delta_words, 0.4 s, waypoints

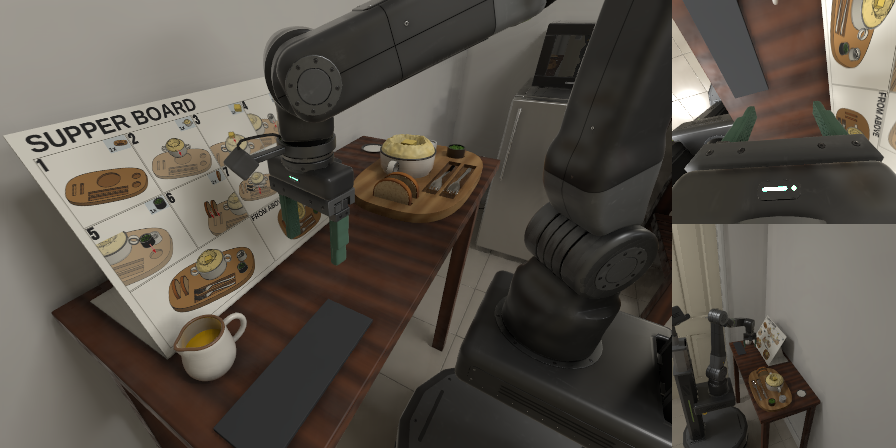R -36 273 380, 1 100 1, -73 0 68, 82. Base. Camera 365, -1 54 84, 100 2 0

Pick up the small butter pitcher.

R left 103 down 5 near 108 cw 3 B500500500
